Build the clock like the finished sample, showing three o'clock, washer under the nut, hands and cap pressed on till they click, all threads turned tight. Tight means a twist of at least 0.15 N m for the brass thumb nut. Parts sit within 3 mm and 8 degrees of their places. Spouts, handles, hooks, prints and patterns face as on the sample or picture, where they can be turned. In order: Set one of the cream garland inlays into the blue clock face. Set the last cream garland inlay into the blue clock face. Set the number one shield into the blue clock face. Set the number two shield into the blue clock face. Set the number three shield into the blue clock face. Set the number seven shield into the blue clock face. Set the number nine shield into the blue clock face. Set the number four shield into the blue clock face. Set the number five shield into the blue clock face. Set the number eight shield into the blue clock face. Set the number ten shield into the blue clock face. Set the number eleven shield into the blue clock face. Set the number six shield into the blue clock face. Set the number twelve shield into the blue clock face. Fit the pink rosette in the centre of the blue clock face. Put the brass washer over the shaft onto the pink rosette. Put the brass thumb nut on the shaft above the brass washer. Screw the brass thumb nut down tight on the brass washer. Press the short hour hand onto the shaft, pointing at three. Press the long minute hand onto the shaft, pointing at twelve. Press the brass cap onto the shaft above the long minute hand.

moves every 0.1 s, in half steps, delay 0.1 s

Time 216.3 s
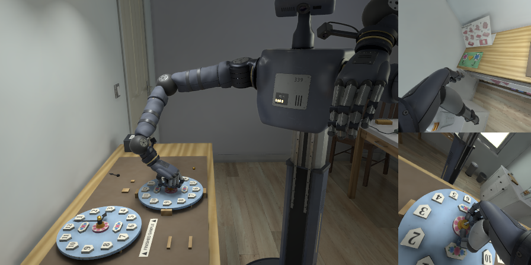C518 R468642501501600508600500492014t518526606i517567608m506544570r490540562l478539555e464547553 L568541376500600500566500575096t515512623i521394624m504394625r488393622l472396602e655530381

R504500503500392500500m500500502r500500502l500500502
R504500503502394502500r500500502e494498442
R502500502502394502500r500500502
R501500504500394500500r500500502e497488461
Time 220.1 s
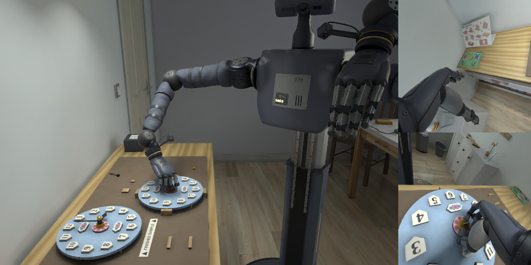C518 R468642501506600505565500424011t518529607i518565608m507545562r490543556l478542551e470543570 L568540376500600500566500575096t515512623i521394624m504394625r488393622l472396602e655530381

R500500498500432500500m500500501
R502502498500406500500t499500500i499501500m500499505r500499502l500499501
R504502499500392500500m500498507r500498506l501498505e476514417
R504500501502388500500m500498508r500498504l500498504
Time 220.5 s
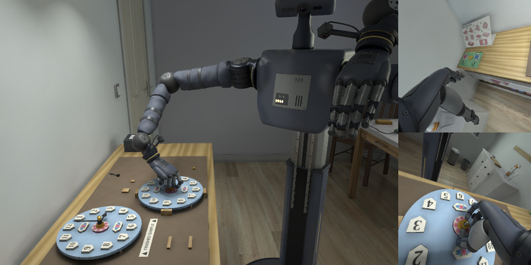C518 R468642501503600506588500453015t519526607i518568608m507545563r490543556l478542551e466545560 L569540376500600500566500575096t515512623i521394624m504394625r488393622l472396602e655531381

R504498501502388500500m500500506r500498506l501498504
R504500503502388500500m500501505r500499505l500499505e489500431
R504500503502388500500l501500504
R502500502500388500500
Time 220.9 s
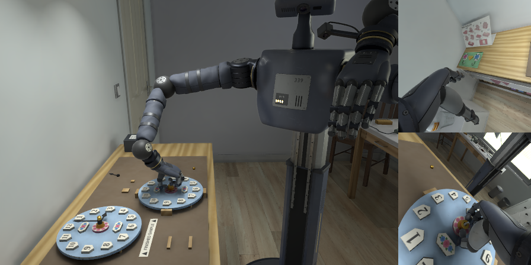C518 R469642501498600507594500533014t518526607i517568608m507543572r490540562l478539556e462547544 L568540376500600500566500575096t515512623i521394624m504394625r488393622l472396602e655531381

R501500504500388500500r500500501e497492459
R501500504500388502500r500500501l500500501
R501500504502390502500
R501500504502396500500t500504500i501495500e498488487
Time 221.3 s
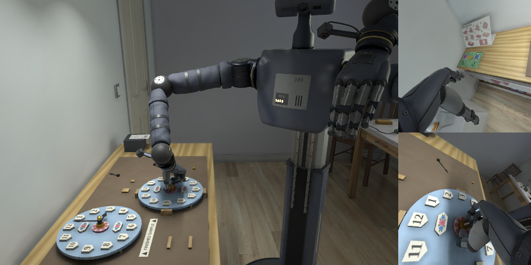C518 R469642502493600502529500596014t518526607i517568608m507544574r490540565l479539559e461545535 L568540376500600500566500575096t515512623i521394624m504394625r488393622l472396602e655530381

R500498502500420500500t500505500
R500500500500448500500t500501500i501494500
R500500502500476500500t499499499i500499499
Rt499501498i500497498l500500499
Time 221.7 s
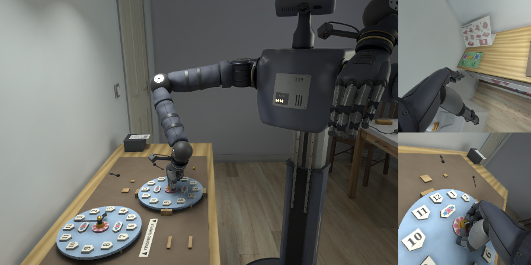C518 R469642502493600498472500596010t518528607i518564609m507544574r490540566l479539560e461543534 L568540376500600500566500575096t515512623i521394624m504394625r488393622l472396602e655530381

R502500500500500502500t500505497i501496497m500500497r500500497l501500497
R502500500500502502500t500507497i501494497
R502500500500518500500t500505498m500500497r500500497
R500500500500538500500t500506499i501494498m500500497r500500497l501500497
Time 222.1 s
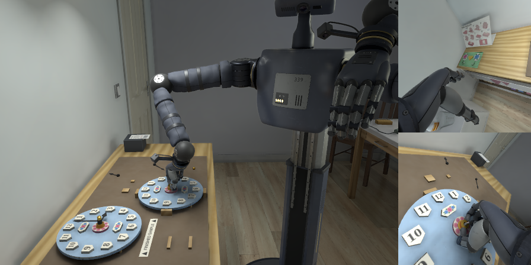C518 R469642502492600497466500594009t518529606i518563607m507544572r490540564l479539557e461543534 L568541376500600500566500575096t515512623i521394624m504394625r488393622l472396602e655530381

R500500500500568500500m500500497
R500500498500594500500t500505498m500500497r500500497e501510506
R500500498500608500500m500500497r500500497l500500498
R498500498500612500500e502510525
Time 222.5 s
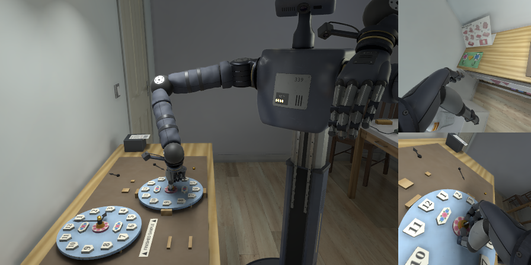C518 R469642502492600501513500599009t518529607i518563608m507544568r490540561l479539555e461545534 L569541376500600500566500575096t515512623i521394624m504394625r488393622l472396602e655530381

R498500498498612500500m500500497r500501497l500501498
R498500498498612500500e503506541
R498500498498610500500i501493497m500500497l500501499
R496502499500610500500
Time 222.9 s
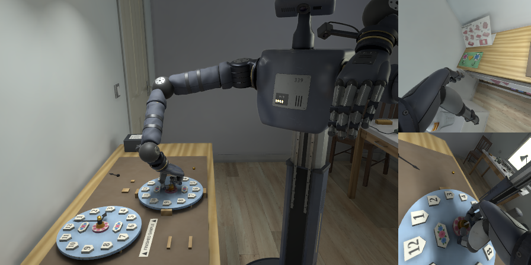C518 R469642501495600507582500557009t518530607i518563608m507544565r490541558l479540552e462547541 L568540376500600500566500575096t515512623i521394624m504394625r487393622l472396602e655531381

R496500499500612500500m500501498r499501499l500501499e512494571
R496500499498612500500
R496502501498608502500
R497500504500602502500r500501499l500501499
